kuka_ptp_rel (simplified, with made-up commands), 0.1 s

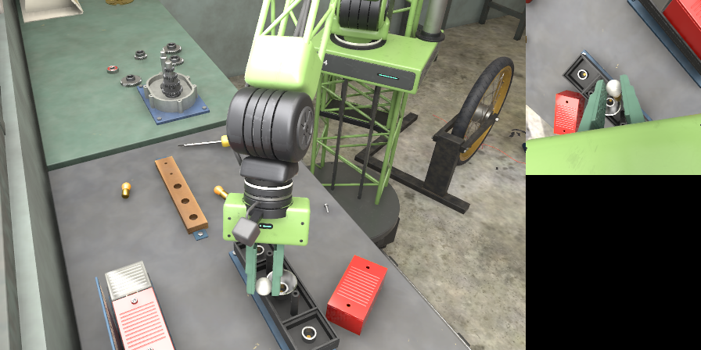R joints -10 49 81 9 28 -20, 1061 198 1025, 35 14 -92, 39 -92 1, 23. Torso joints 706. Base. Camera 1406 381 1566, -68 -36 -64, -47 88 0

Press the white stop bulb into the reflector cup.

PTP_REL {A1 0.23, A2 -0.69, A3 2.03, A4 6.88, A5 -3.02, A6 -8.50}
GRIP(17.3)
